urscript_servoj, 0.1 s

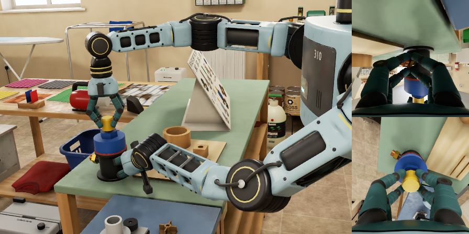R joints 97 31 -101 52 99 -88 -162, 617 -274 171, 0 0 -100, -100 -4 0, 17, tips 19 -16 131, 19 17 131, -19 20 131, -19 -17 131. L joints 41 -10 -53 57 -134 36 66, 558 -219 49, 39 -75 -54, 89 46 0, 0, tips 19 8 130, 19 -8 129, -19 -9 129, -19 8 129. Torso joints 750. Base. Camera 383 790 548, 3 -94 -33, -100 -1 -5
servoj([1.6845, 0.5367, -1.7554, 0.9009, 1.7273, -1.5281, -2.8273]) # right
rq_move(217) # right
set_thumb([0.019, -0.016, 0.131]) # right
set_index([0.019, 0.017, 0.131]) # right
set_middle([-0.019, 0.020, 0.131]) # right
set_ring([-0.019, -0.017, 0.131]) # right
servoj([0.7236, -0.1735, -0.9250, 0.9898, -2.3315, 0.6203, 1.1570]) # left
rq_move(255) # left
set_thumb([0.019, 0.008, 0.130]) # left
set_index([0.019, -0.008, 0.129]) # left
set_middle([-0.019, -0.009, 0.129]) # left
set_ring([-0.019, 0.008, 0.129]) # left
set_torso([0.750])
set_base([0.000, 0.000, 0.0000])

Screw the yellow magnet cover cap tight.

servoj([1.6969, 0.5344, -1.7820, 0.9014, 1.7484, -1.5184, -2.3951]) # right
rq_move(230) # right
set_thumb([0.019, -0.013, 0.131]) # right
set_index([0.019, 0.014, 0.130]) # right
set_middle([-0.019, 0.017, 0.130]) # right
set_ring([-0.019, -0.013, 0.130]) # right
set_thumb([0.019, -0.005, 0.123]) # left
set_index([0.019, 0.011, 0.119]) # left
set_middle([-0.019, 0.010, 0.119]) # left
set_ring([-0.019, -0.010, 0.119]) # left
set_base([0.000, 0.000, 0.0001])
